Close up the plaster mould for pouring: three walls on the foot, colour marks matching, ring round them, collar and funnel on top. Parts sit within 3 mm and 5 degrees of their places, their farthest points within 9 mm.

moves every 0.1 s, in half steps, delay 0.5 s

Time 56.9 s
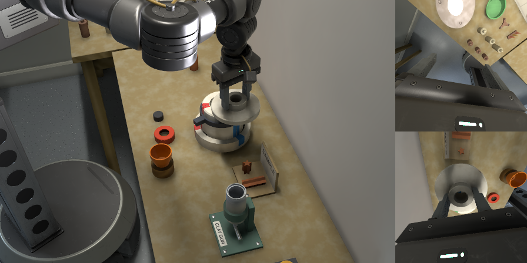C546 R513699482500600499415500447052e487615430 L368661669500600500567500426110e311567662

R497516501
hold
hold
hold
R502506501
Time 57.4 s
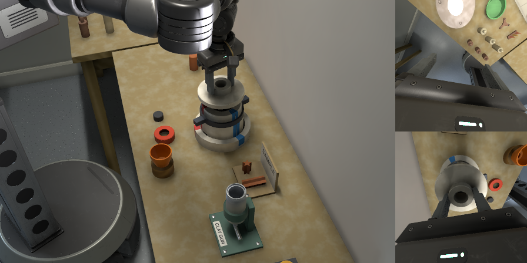C546 R508703492500600500415500447052e492616437 L369661669500600500567500426110e311568662

R504516500
R504522500
R504520502
R502516501
R499512502
hold
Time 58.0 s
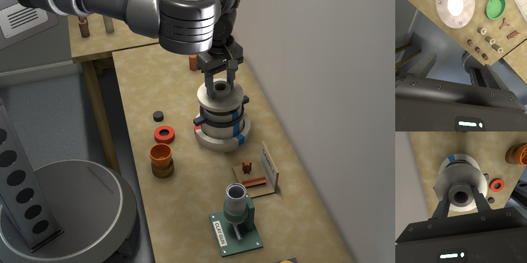C546 R508706492500600500415500447052e492617438 L368661669500600500567500426110e311568662

hold
R500498500
hold
hold
R498500499500500500523
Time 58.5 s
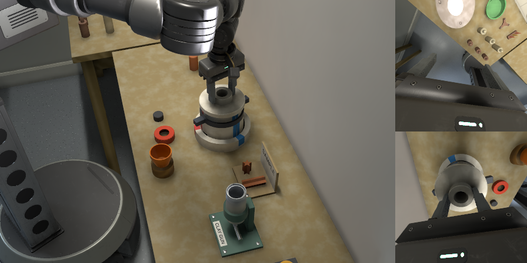C546 R508711492500600500415500447052e493618439 L368661669500600500567500426110e311568662

hold
hold
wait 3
R500500500
hold
hold
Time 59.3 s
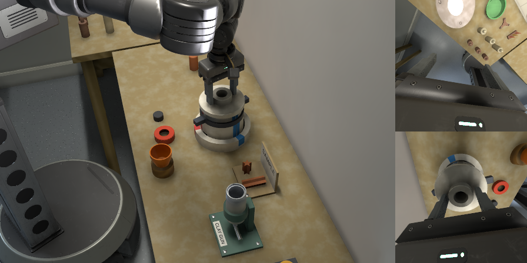C546 R508711492500600500415500447075e493618439 L368661669500600500567500426110e311568662

hold
hold
R500502500
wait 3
R500486500
R498472499
R487456491
R471450478
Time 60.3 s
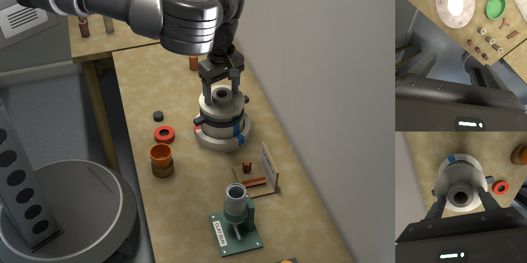C546 R508711492500600500415500447075e493618439 L368661669500600500567500426110e311568662

R448466454
R428492436500500500497
R415514427
R415524427
R415526429
R418526433
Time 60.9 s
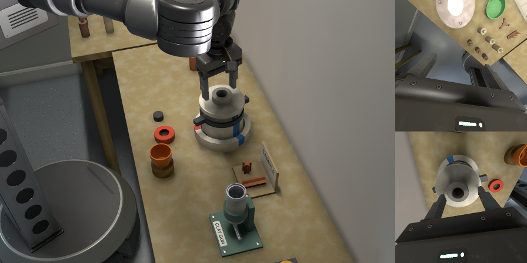C546 R505703489500600500415500447075e488616432 L368661669500600500567500426110e311568662

R420530434
R425536437
R438542446
R452548458
R474544477
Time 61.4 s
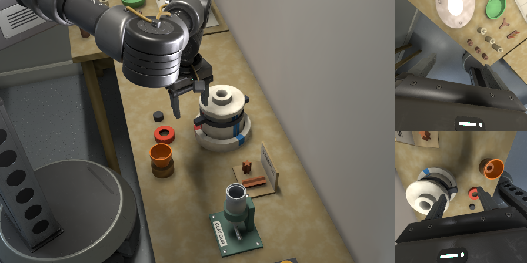C546 R484707471500600500415500447072e472619414 L368661669500600500567500426110e311568662

R491536491
R500520500
R500508500
hold
hold
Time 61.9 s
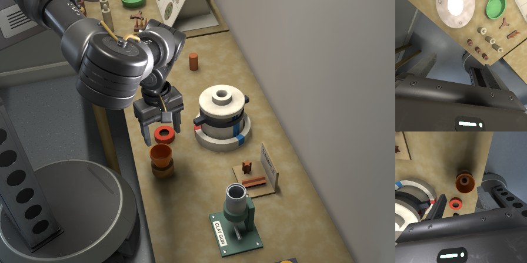C546 R468717458500600500415500447072e461619405 L368661669500600500567500426110e311568662

R500512500
R500524500
R500534500
R500536500
R500534500
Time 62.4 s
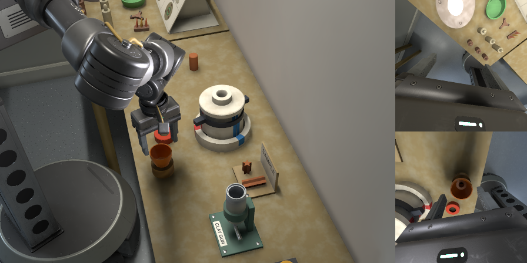C546 R468720457500600500415500447072e462619406 L368661669500600500567500426110e311568662

R498528499
R499516502
R500506500
hold
R498500499501500498497
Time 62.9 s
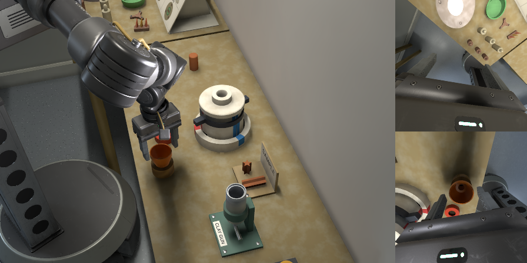C546 R468728457500600500415500447072e466620409 L368661669500600500567500426110e311568662

R500500500501500498496
R500500500500500500500
hold
hold
hold
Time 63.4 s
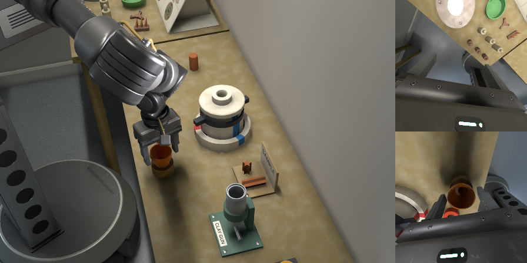C546 R468730457500600500415500447072e467620410 L368661669500600500567500426110e311568662

hold
R500498500500500500497
hold
R500500500500500500497
hold
